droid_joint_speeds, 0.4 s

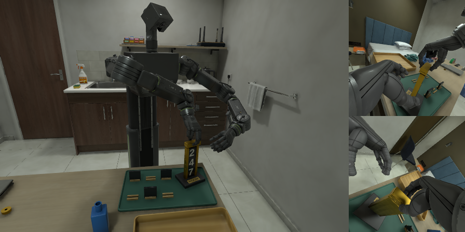R joints 96 13 -117 112 50 -80 111, 466 -5 212, -1 -11 -99, 100 -6 0, 21, tips 12 23 104, 20 56 105, 5 56 105, -9 36 47, -18 35 43. L joints 46 45 -67 79 -43 52 153, 484 98 188, -50 -69 -52, -77 63 -9, 60, tips 13 -3 104, 18 -75 106, 3 -75 105, -10 -76 102, -24 -78 91. Torso joints 844. Base. Camera 1041 -480 598, -79 51 -34, 54 84 2

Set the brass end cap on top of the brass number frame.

[0.03, -0.02, -0.09, 0.03, -0.05, 0.07, 0.09, 0.93, 0.000, 0.000, 0.000, 0.000, 0.000, 0.000, 0.000, 0.000, 0.000, 0.000, 0.000, 0.000, 0.000, 0.000, 0.000, -0.01, -0.01, 0.00, -0.02, 0.00, 0.00, -0.02, 0.26, 0.000, 0.000, 0.000, 0.000, 0.000, 0.000, 0.000, 0.000, 0.000, 0.000, 0.000, 0.000, 0.000, 0.000, 0.000, 0.008, 0.000, 0.000, 0.000]
